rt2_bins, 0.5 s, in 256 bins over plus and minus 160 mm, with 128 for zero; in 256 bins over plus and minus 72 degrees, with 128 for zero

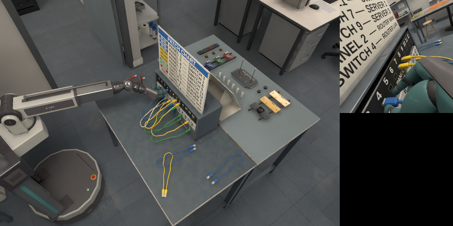R 788 -468 213, 89 -22 -41, -25 -97 -3, 5, tips 15 30 121, 15 65 123, 6 35 83, -9 30 76, -18 31 68. Base. Camera 27 -1199 1400, 44 40 -80, 67 -74 0

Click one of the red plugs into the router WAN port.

0 111 187 126 130 138 128 228 128 129 128 128 128 128 128 128 128 128 129 129 128 128 128 128 128 128
